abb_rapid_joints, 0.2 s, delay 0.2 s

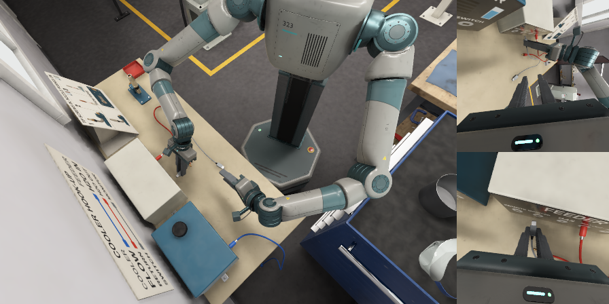R joints 43 50 -62 112 -141 81 72, 603 -310 872, 37 -7 -93, -27 -96 -3, 17. L joints 54 20 -61 81 -72 69 21, 572 -91 993, -32 -81 -50, -19 -46 87, 28. Torso joints 821. Base. Camera 819 123 1862, -35 -26 -90, -45 89 -7
T_ROB_R: MoveAbsJ [42.9,49.8,-62.4,111.6,-140.8,81.1,71.7], vmax, fine, tool0;
T_ROB_R: g_MoveTo 16.8;
T_ROB_L: MoveAbsJ [53.7,19.9,-61.2,80.8,-71.7,69.5,20.6], vmax, fine, tool0;
T_ROB_L: g_MoveTo 27.8;
Set_torso [821.3];
Set_base [0.0,0.0,0.0];

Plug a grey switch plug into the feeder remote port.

T_ROB_R: MoveAbsJ [44.0,46.9,-62.0,107.9,-140.3,85.9,75.5], vmax, fine, tool0;
T_ROB_R: g_MoveTo 0.0;
T_ROB_L: MoveAbsJ [53.6,19.9,-61.2,80.9,-71.7,69.4,20.6], vmax, fine, tool0;
Set_base [0.1,-0.1,0.0];
